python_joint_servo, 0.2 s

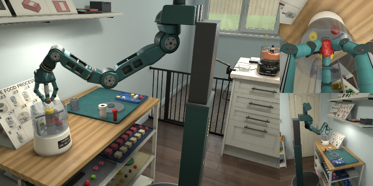R joints -37 54 73 -14 -89 -163, 566 337 241, 0 0 -100, -97 -26 0, 22, tips 0 -19 151, 17 10 152, -17 10 152. Torso joints 682. Base. Camera -258 1192 699, 35 -87 -35, -93 -38 2
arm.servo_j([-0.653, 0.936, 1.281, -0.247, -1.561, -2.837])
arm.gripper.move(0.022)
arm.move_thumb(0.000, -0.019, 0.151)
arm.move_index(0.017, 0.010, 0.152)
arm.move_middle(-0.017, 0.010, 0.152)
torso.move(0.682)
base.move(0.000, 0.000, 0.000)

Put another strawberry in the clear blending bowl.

arm.servo_j([-0.652, 0.922, 1.287, -0.247, -1.549, -2.831])
arm.gripper.move(0.007)
arm.move_thumb(0.000, -0.010, 0.147)
arm.move_index(0.003, 0.002, 0.145)
arm.move_middle(-0.004, 0.003, 0.145)
